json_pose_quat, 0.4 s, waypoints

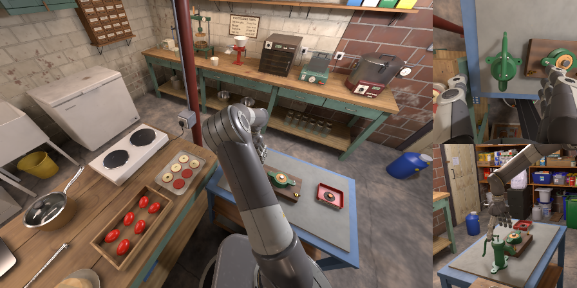R 657 105 1037, 7 -2 -100, -28 -96 0, 152, tips 0 -92 176, 30 91 178, 0 90 178, -30 91 178. Base. Camera 18 174 1772, 66 14 -74, 21 -98 0
{"arm": {"position": [0.657, 0.105, 1.037], "rotation": [0.006, 0.989, -0.143, 0.035], "gripper": 0.152, "thumb": [0.000, -0.092, 0.176], "index": [0.030, 0.091, 0.178], "middle": [0.000, 0.090, 0.178], "ring": [-0.030, 0.091, 0.178]}, "base": [0.000, 0.000, 0.000]}

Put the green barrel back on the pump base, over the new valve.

{"arm": {"position": [0.658, 0.105, 1.012], "gripper": 0.128, "thumb": [0.000, -0.077, 0.176], "index": [0.030, 0.072, 0.179], "middle": [0.000, 0.071, 0.178], "ring": [-0.030, 0.072, 0.178]}}
